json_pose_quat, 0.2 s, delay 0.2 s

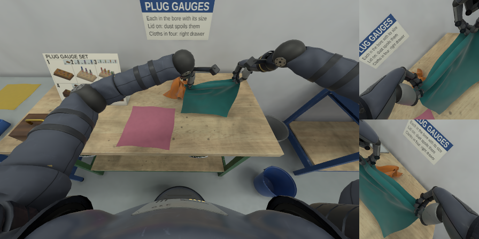R 604 -275 1134, 10 3 -99, 96 25 11, 0, tips 17 45 122, 24 57 125, 5 54 124, -10 43 56, -22 42 51. L 597 -48 1111, 10 -2 -100, -98 19 -10, 0, tips 17 -45 122, 24 -59 125, 7 -56 124, -10 -43 56, -22 -42 51. Base. Head 0 54. Camera 122 0 1493, 58 0 -81, 0 -100 0
{"right": {"position": [0.604, -0.275, 1.134], "rotation": [0.031, 0.612, 0.789, 0.043], "gripper": 0.000, "thumb": [0.017, 0.045, 0.122], "index": [0.024, 0.057, 0.125], "middle": [0.005, 0.054, 0.124], "ring": [-0.010, 0.043, 0.056], "little": [-0.022, 0.042, 0.051]}, "left": {"position": [0.597, -0.048, 1.111], "rotation": [0.031, -0.634, 0.771, -0.038], "gripper": 0.000, "thumb": [0.017, -0.045, 0.122], "index": [0.024, -0.059, 0.125], "middle": [0.007, -0.056, 0.124], "ring": [-0.010, -0.043, 0.056], "little": [-0.022, -0.042, 0.051]}, "base": [0.000, 0.000, 0.000], "head": [0.002, 0.949]}

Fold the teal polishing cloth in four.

{"right": {"position": [0.626, -0.285, 1.115], "rotation": [0.033, 0.615, 0.787, 0.039], "thumb": [0.019, 0.066, 0.112], "index": [0.021, 0.044, 0.120], "middle": [0.005, 0.044, 0.118], "little": [-0.021, 0.042, 0.051]}, "left": {"position": [0.610, -0.058, 1.080], "rotation": [0.032, -0.635, 0.771, -0.038], "gripper": 0.001, "thumb": [0.019, -0.065, 0.112], "index": [0.022, -0.046, 0.120], "middle": [0.005, -0.044, 0.118], "little": [-0.021, -0.041, 0.051]}}
